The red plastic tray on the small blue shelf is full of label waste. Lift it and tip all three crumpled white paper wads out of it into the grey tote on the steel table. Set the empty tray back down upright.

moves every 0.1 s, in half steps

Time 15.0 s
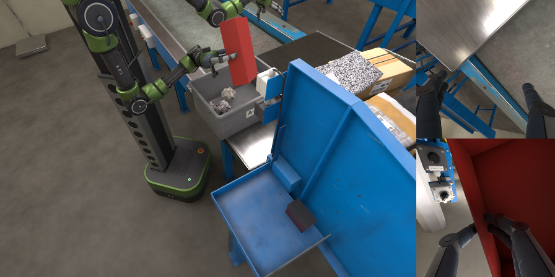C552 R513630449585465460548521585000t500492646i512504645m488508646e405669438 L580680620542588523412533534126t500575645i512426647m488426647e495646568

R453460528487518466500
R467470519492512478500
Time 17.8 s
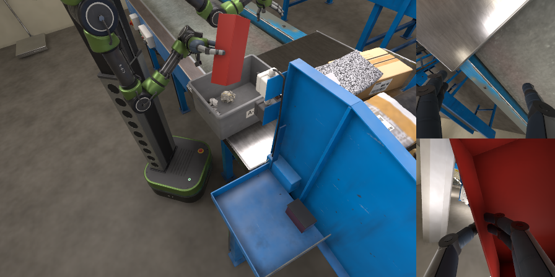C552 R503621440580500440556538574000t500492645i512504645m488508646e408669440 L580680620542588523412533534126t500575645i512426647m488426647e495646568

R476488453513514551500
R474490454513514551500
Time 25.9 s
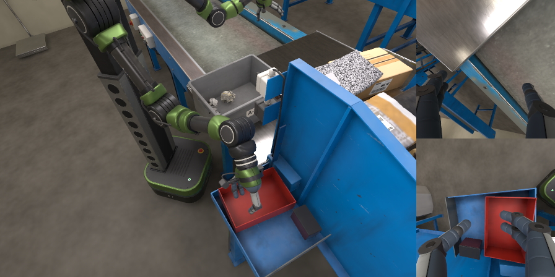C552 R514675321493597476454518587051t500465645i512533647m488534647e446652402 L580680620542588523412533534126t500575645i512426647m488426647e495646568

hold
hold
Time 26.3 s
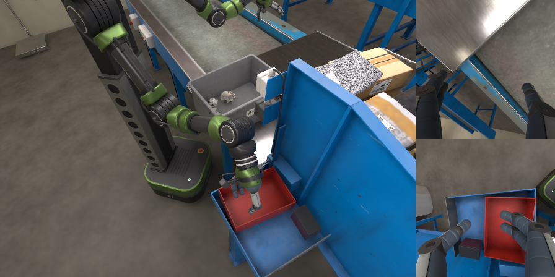C552 R514675321493597476454518587051t500465645i512533647m488534647e447652402 L580680620542588523412533534126t500575645i512426647m488426647e495646568

hold
hold
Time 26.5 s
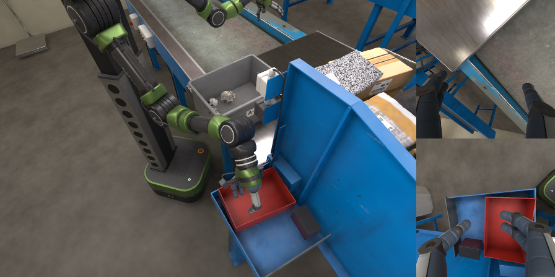C552 R514675321493597476454518587051t500465645i512533647m488534647e447652402 L580680620542588523412533534126t500575645i512426647m488426647e495646568

hold
hold
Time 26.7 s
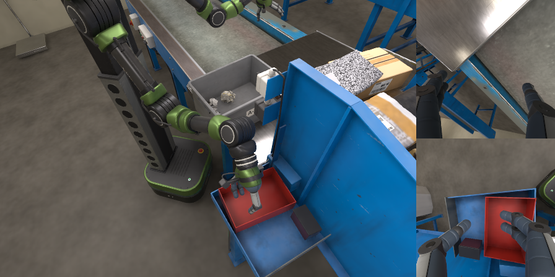C552 R514675321493597476454518587051t500465645i512533647m488534647e447652402 L580680620542588523412533534126t500575645i512426647m488426647e495646568

done
